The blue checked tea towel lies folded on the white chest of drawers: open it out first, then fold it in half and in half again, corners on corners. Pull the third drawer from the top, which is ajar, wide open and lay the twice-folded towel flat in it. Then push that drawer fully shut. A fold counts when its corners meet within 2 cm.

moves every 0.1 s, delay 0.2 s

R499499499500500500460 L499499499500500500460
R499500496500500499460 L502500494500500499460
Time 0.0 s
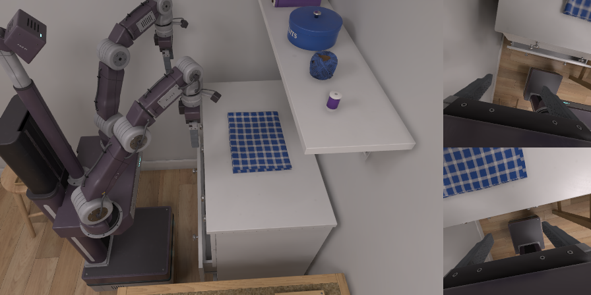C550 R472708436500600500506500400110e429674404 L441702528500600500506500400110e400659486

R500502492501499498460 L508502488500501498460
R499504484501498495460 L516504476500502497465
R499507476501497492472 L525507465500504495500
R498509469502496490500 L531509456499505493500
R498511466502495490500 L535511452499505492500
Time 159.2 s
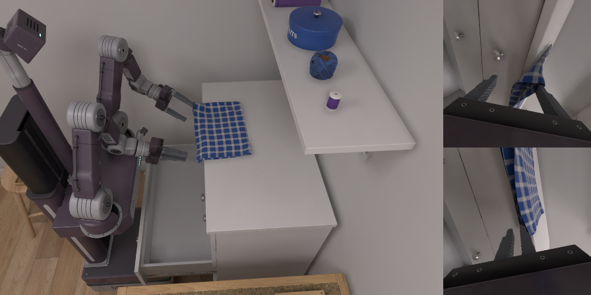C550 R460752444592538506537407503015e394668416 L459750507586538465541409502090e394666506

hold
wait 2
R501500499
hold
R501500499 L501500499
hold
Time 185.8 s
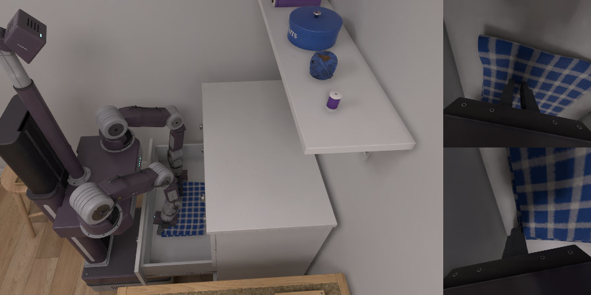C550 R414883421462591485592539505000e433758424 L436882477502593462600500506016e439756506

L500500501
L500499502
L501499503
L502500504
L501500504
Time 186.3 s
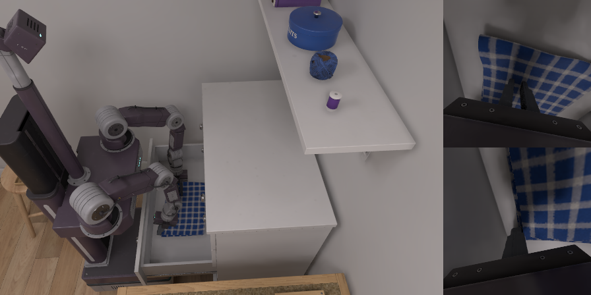C550 R414883421462591485592540505000e433758424 L436882478502593462600500506016e438756506

L501499503
hold
hold
L500500500
hold
hold
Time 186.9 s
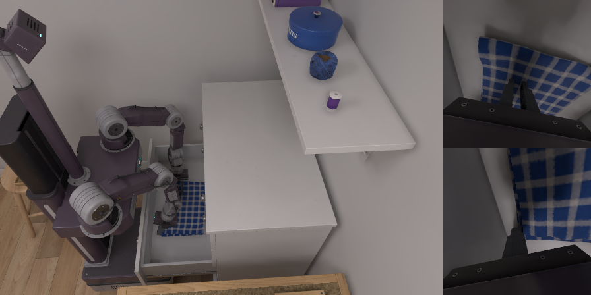C550 R414883421462591485592540505000e433758424 L437882480502593462600500506016e438756507

R500499500 L499493499500500500492
R500496499 L498486497500500500492
R500494498 L494482490499500503489
R500492497501500500500 L489482480498500506500
R502492495 L483485469497500510500
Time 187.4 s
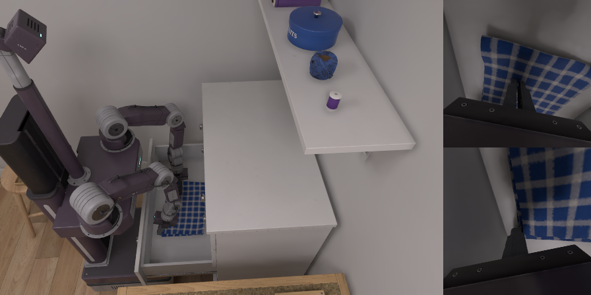C550 R414882421462591485592539505000e434756424 L436879479502593462600501506006e440751507

R503493494501500500500 L479488460496499513500
R504495494502501500500 L476492457495499514500
R504497493502501499500 L475497457495499513500
R505498493 L474501458495499513500
R505499493501500499500 L474503459496499513500
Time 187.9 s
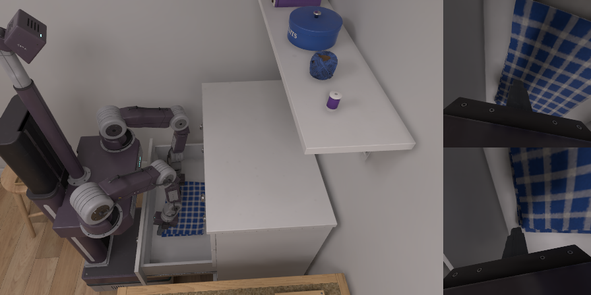C550 R416879418462592488592539506000e438753422 L426873461483589457597522506000e448750492

R505501494502501499500 L476505462496499512500
R504503495 L480507466496499510500
R502505497 L487511477497500507500
R501507499 L494514488
R500508499 L499513496499499501500
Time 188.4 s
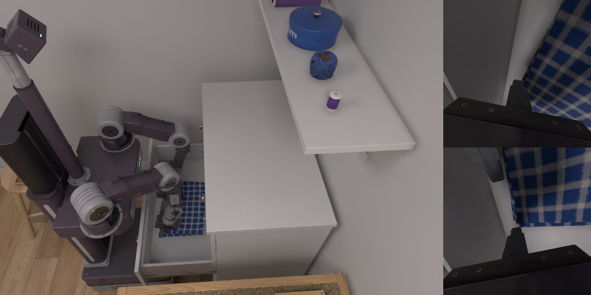C550 R418879416463592491592538506000e440753419 L414876442466580451591542506000e448759475

R500507499 L500510499
R500506500 L501508500500500500500
R500505500 L501506500
L500503500
hold
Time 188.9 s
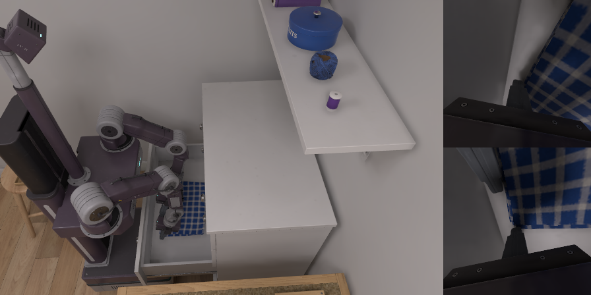C550 R418883415463592490592538506000e439756418 L414881440464579451590544505000e445764474

hold
hold
R499502500
R498501500
R496501500
R494501501
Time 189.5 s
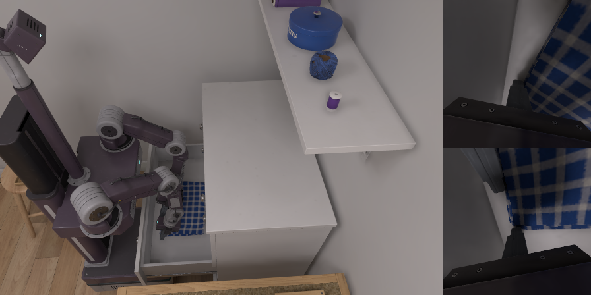C550 R418883415463592490592538506000e439757418 L414882440464579451590544505000e445765474

R494501500
R495501500
hold
hold
hold
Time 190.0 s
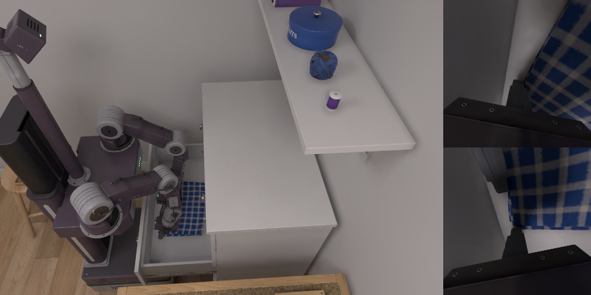C550 R416883416463592491593537506000e438756419 L414882440464579451590544505000e445765474

R499499499
R499497498
R500494496
R502492494
R503493492
R503495492
R501497495
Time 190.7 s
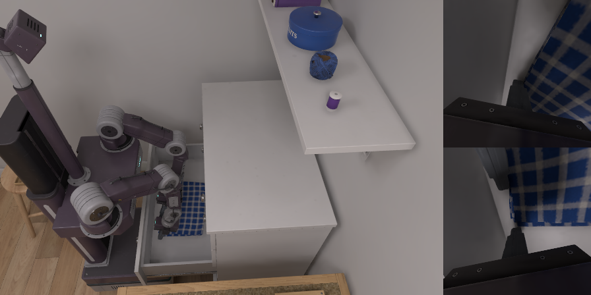C550 R417881414463592491592538506000e440754419 L414882440464579451590544505000e445765474

hold
hold
hold
hold
hold
R500500501
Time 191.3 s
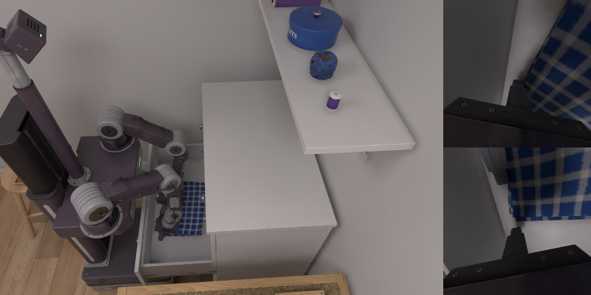C550 R417880412463592490592538506000e441753418 L414882440464579451590544505000e445765474

hold
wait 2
R500499500500500499500 L500497499500500499500
R500498501499499499500 L500493499499499498500
R501498503498499498500 L501488499498499497500
R502498504498499497500 L503485497496498495500
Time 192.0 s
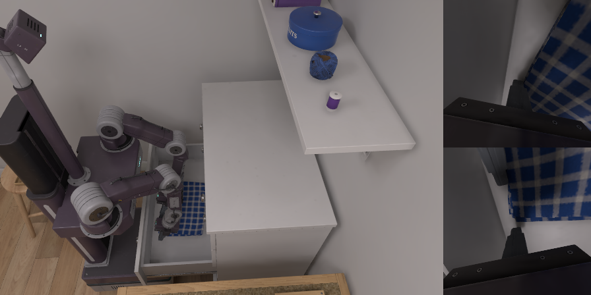C550 R418880413463593490593537506000e441753418 L414882440464579451590544505000e445764474

R502500504499500497500 L507482493494497492500
R501501505500500497500 L511481489492497489500
R501503504500500497500 L513485485490497487500
R501504503 L513492483490497487500
R501505501500500499500 L511496484491497489500
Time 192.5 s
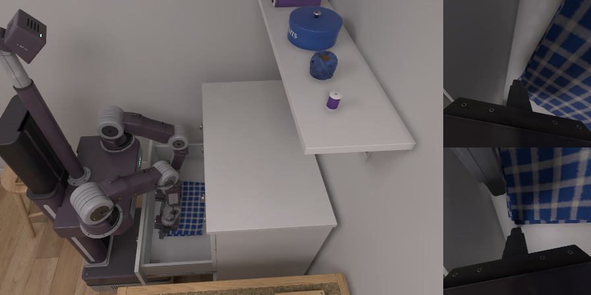C550 R418880415468594488594533506000e438752422 L418873436478578441595531506000e448758479

R501505500 L510498486493498491500
R501505500 L507499488494499494500
R500505500 L504500490496499496500
R499504500 L503500493497500497500
R500502501 L502500496498500498500
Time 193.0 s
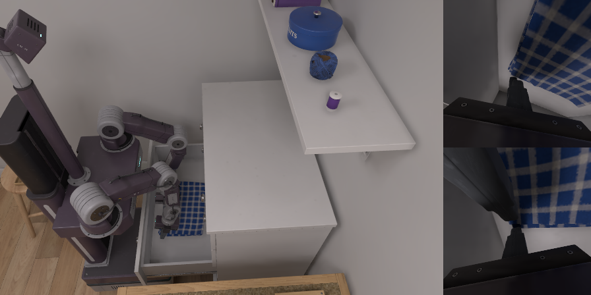C550 R419882416469594487595532506000e437754422 L423872429492572431598517506000e446762479

R500501503
R499501504
R499501504
R499501503
R500501502
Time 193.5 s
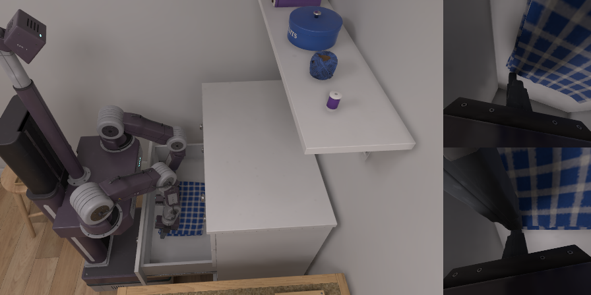C550 R419883417469594487595532506000e436755422 L424872428494570429599514506000e445763479

R500501501
hold
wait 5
L495501502502500504500
L490502504504501509500
L486503505505502513500
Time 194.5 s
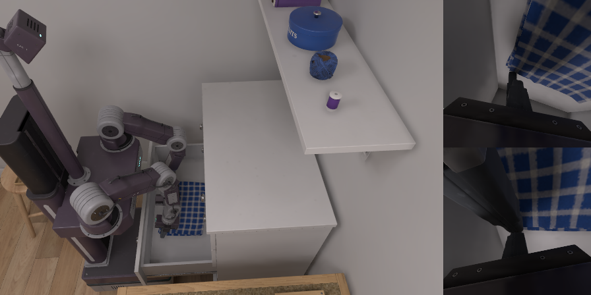C550 R419883417469594487595532506000e436755422 L424872428494570429599514506000e445763479

L484504505506502514500
L485507504505502513500
L487511502504501511500
L490513500503501508500
L494513499502501505500
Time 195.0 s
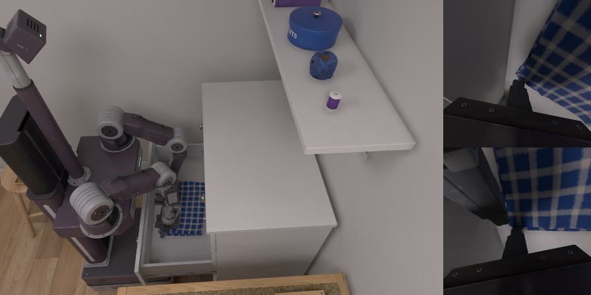C550 R419883417469594487595532506000e436755422 L417874430477573435594534505000e446763476

L497511500501501503500
L499509500
L501507500
L501505500
L501503500
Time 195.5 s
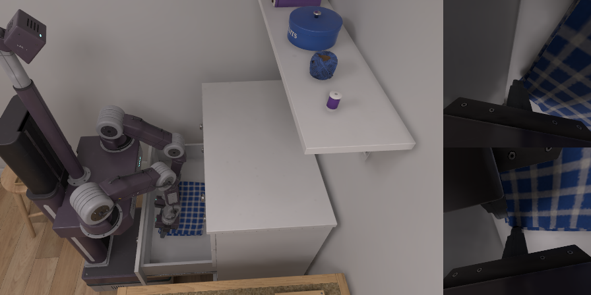C550 R419883417469594487595532506000e436755422 L414881430469572438590543505000e442769473

hold
hold
R499501501
R498501502
R498501503
R498501504
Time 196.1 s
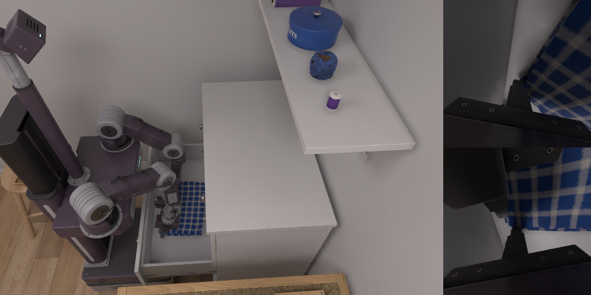C550 R419883417469594487595532506000e436755422 L414881430469572437590543505000e442769473

R498501504
R498501503
hold
hold
R499501500
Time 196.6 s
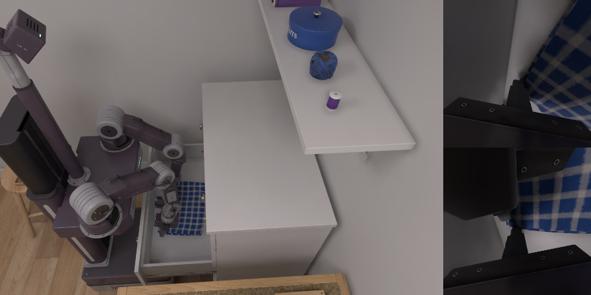C550 R418883419469594487595531506000e435755424 L414881430469572437590543505000e442769473

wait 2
R499499500
R499498499
R500496499
R501493499
R502490497500500499500
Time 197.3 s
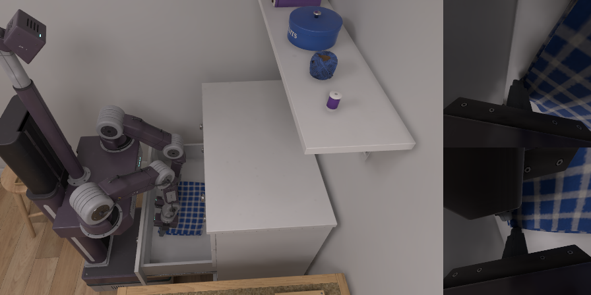C550 R417883419469594487595531506000e435755424 L414881430469572437590543505000e442769473

R504489495
R509491494500500498500
R513493493500500497500
R514495494500500497500
R512497495500500497500
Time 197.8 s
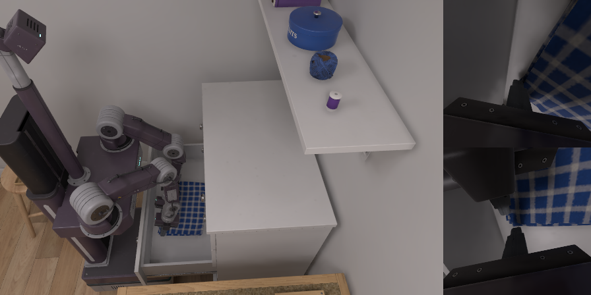C550 R421878417472595488596529506000e438749423 L414881430469572437590543505000e442769473

R506498497
hold
hold
R502499497499499499500 L500500500
R506498494498499498500 L500497500
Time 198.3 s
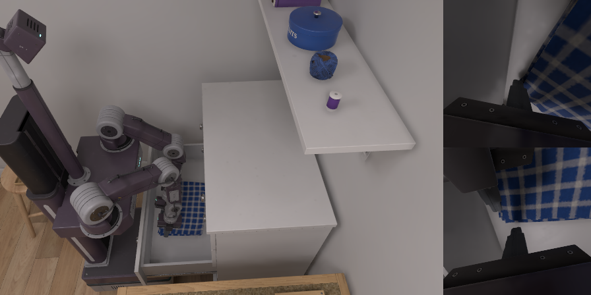C550 R425877416475596488596526506000e440748422 L414881430469572437590543505000e442769473

R513496492496499495500 L500492499500499498500
R521494492495499492500 L501489499499499498500
R529494494496499489500 L502488500498499497500
R535494496497500488500 L504488499497499495500
R538494498497500487500 L505490498497499494500
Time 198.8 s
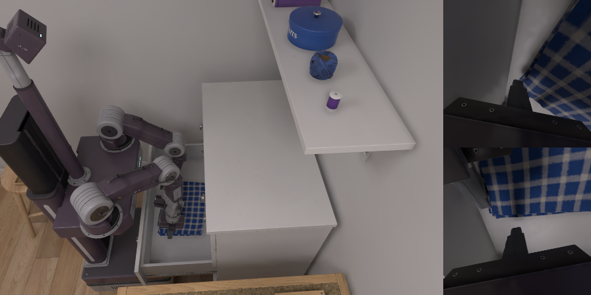C550 R433875412485597482599516506000e441745422 L415878430472572436591540506000e444766474

R540495501499500485500 L507492496498499495500
R540497504501499485500 L507493494498499495500
R540499507503499485500 L509494492499499494500
R540501509505499484500 L510496490500500494500
R540502511507499484500 L511498488501500494500
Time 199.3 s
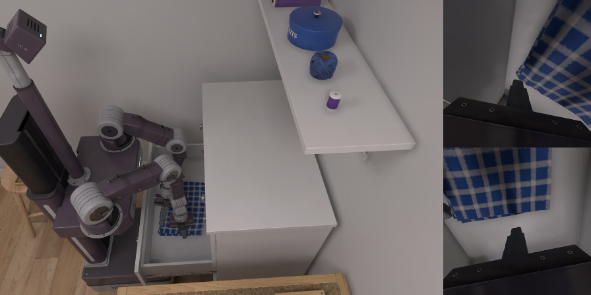C550 R452873412506598481600495506000e442743421 L418874428480572433595532506000e446763475

R541502513508499485500 L511499487500500494500
R537504512506499487500 L511501487501500494500
R530508510503500490500 L510503486501500495500
R521511507501500493500 L507503487501500496500
R512513505 L504503491501500497500
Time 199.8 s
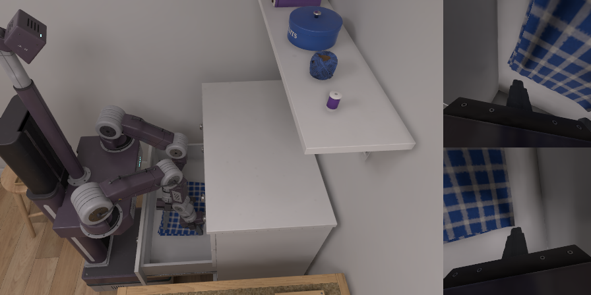C550 R471875417530595491595470506000e444746418 L424873422487574434597522506000e447761467

R506513503 L502503495
R503511501 L501502497500500499500
R501506500 L501501499500500499500
R500502500
hold
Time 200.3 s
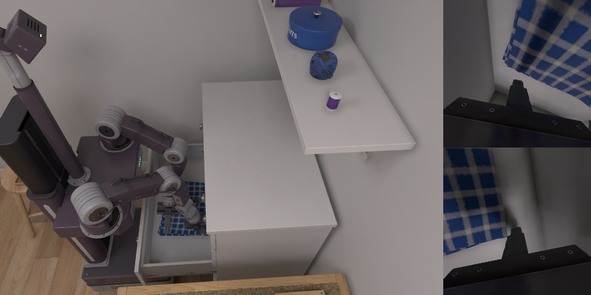C550 R476881419534594491594466506000e442755416 L426875418490575435598518506000e446761460

hold
hold
R497498500500500502500
R494496499500500504500
R492494499500500505500
R490493499500500506500
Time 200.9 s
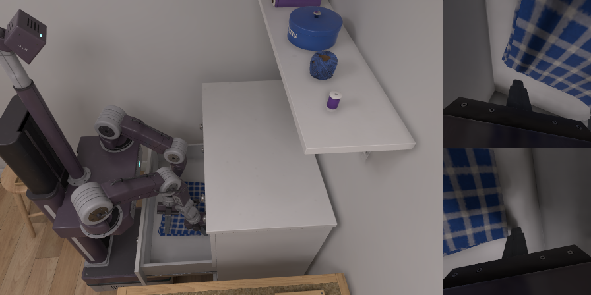C550 R476881419532594491595468506000e442755416 L426875418490576435598518506000e446762460

R491491499500500505500
R491490499500500505500
R490491499499500505500
R489493498499500506500
R490496498499500505500 L499500499
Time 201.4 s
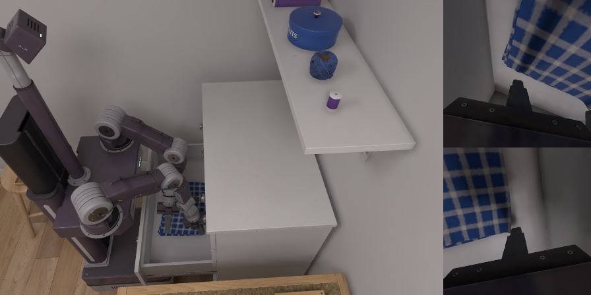C550 R471877419523597491597477506000e444749417 L426875418490576435598518506000e446762460

R492500499500500505500 L498502499499500501500
R496506500 L497504500499500502500
R500510500 L495506500499500503500
R502511499 L495506499499500504500
R503511500 L496505499499499504500
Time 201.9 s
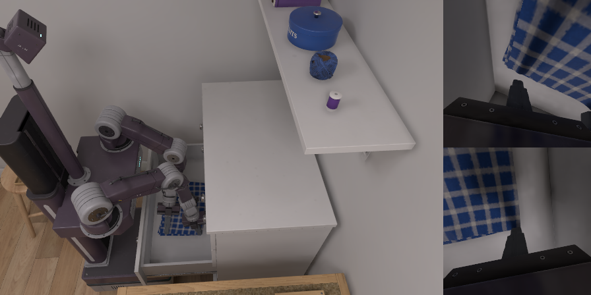C550 R468878419516598491599485506000e445748416 L425877418489575434598520506000e445763461

R502510500 L497503500
R501508500
R502506500 L499500500
R501505500
hold
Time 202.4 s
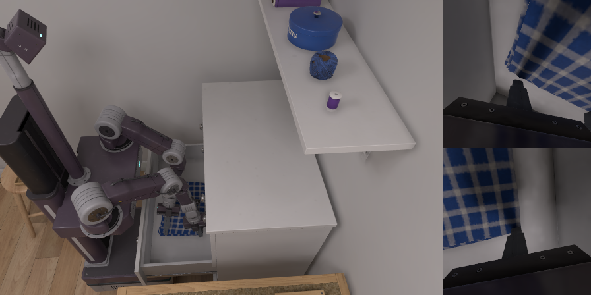C550 R469883419516598491599485506000e443755414 L423878418486573433597524506000e444766462

R500504500
hold
hold
R500500500
R499495500
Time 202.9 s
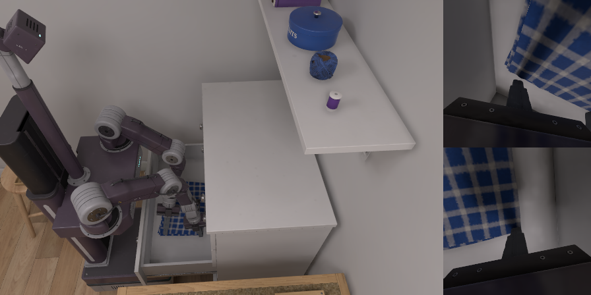C550 R469883419516598491599485506000e443755414 L423879418486573433597524506000e444766462

R498488499499500501500 L499498502
R497481498499500502500 L498497504
R496479498499500503500 L498496506
R496482498498500503500 L498496506
R497489498 L499497504
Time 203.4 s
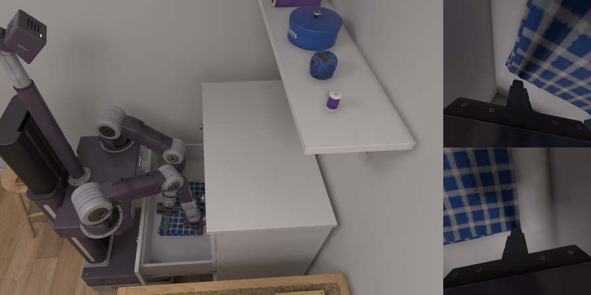C550 R468878418514599490599487506000e445750415 L423878419486573433597524506000e444766463

R498496499500500501500
hold
R499499499
hold
hold
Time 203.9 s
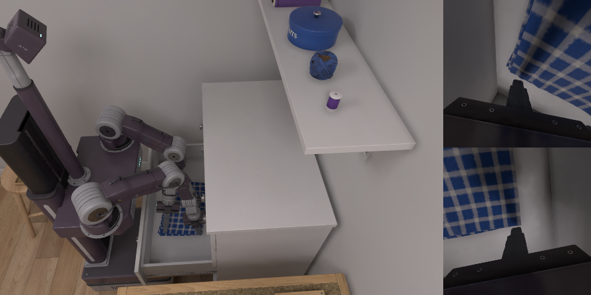C550 R467874418511599489599490507000e446745416 L423877420486573433597524506000e445765465

R498500499500496503540 L499499501
R497500498500491506540 L499498503
R495500496500488508540 L498498505
R494501496500486508540 L498498506
R494503497500487508540 L498498505
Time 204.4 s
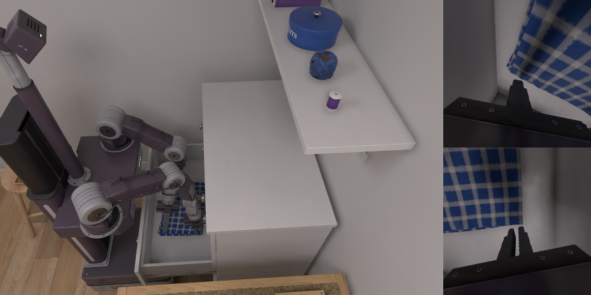C550 R467874417506599489599495515025e447745415 L423877421486573433597524506000e445765466

R495506497500490506531 L498498503
R496511498500494503500 L499499502
R496514499
R495511500501499500500
R493506499
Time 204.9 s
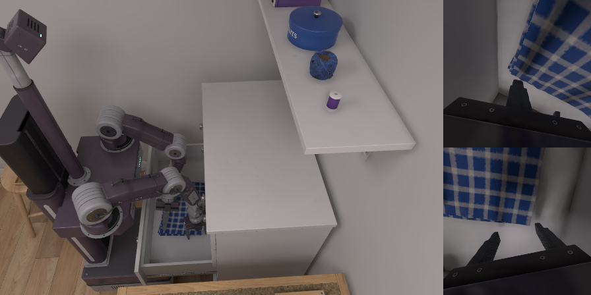C550 R464878416498599490595505531080e447749412 L422876423486573433597524506000e445764469

R491503499500500500500
R490500500
R491497499
R493494499
R493493499
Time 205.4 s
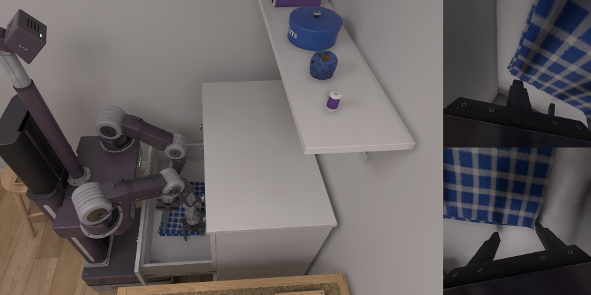C550 R460880416498599490595505532080e446752412 L422876423486573433597524506000e445764469

R493493500
R492494499
R493494499
R493496499
R494497499
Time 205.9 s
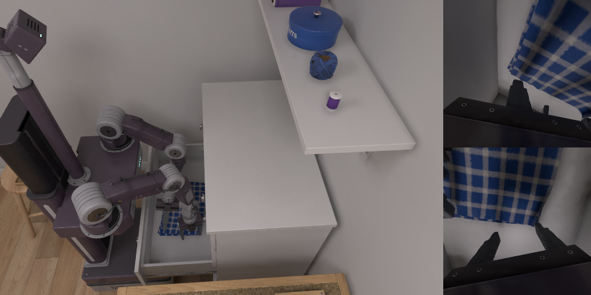C550 R456877415498599490595505532080e446747415 L422876423486573433597524506000e445764469

R496498500
hold
hold
hold
R500502499 L500501496
R501504499 L501502492
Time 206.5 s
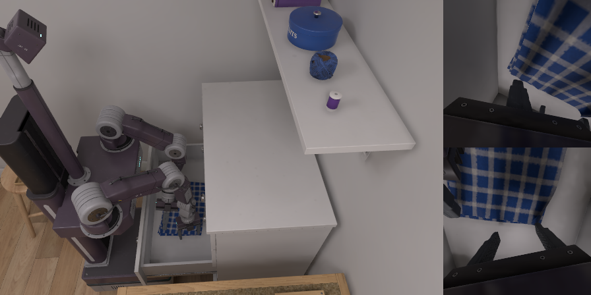C550 R455877416498599490595505532080e446746415 L422876423486573433597524506000e445764469

R502507500 L502503489
R503508500 L502504488
R502508500501500499500 L502506490
R501507500 L501506493
R501507500 L501507496
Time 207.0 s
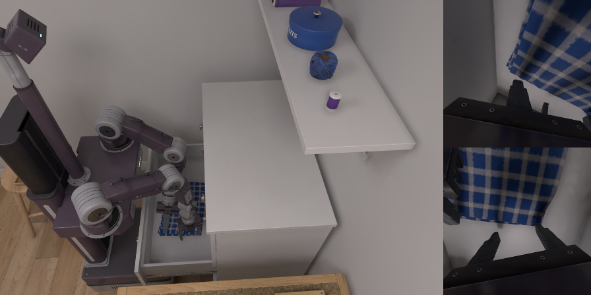C550 R456879415498599490595506532080e445749414 L423878419486573433597524506000e444765464

R501507500 L500507498
R500506500 L500506500
R500505500 L500504500500500500500
R500505499 L501502500
hold
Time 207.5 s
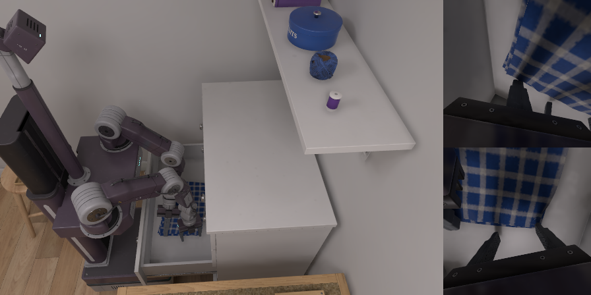C550 R456882416499600491595504532080e445753413 L423881417486573433597524506000e442769462

R498505498
hold
R498504498
R498502498
R499500498
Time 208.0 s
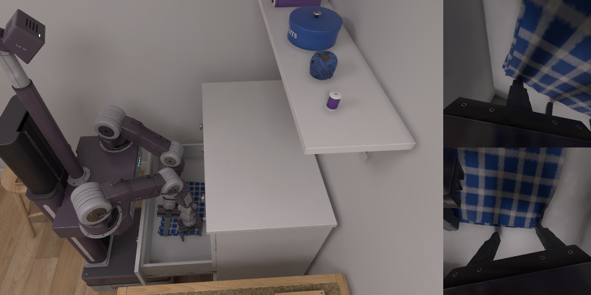C550 R457883416500600492595503532080e445753413 L423882417486573433597524506000e441769462

R499497498 L500501500
R500495499
R502495499
R503495499
R504497500
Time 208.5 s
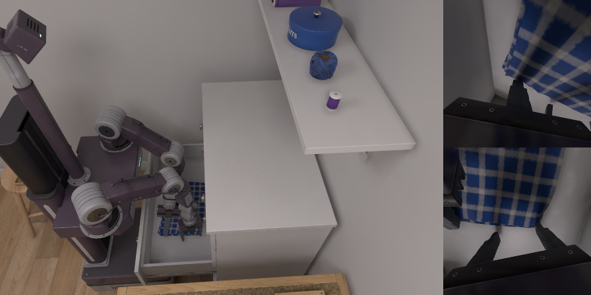C550 R457881416499600491595504532080e445752413 L423882417486573433597524506000e442769462

R503499500
R502499500
R501499500
hold
hold
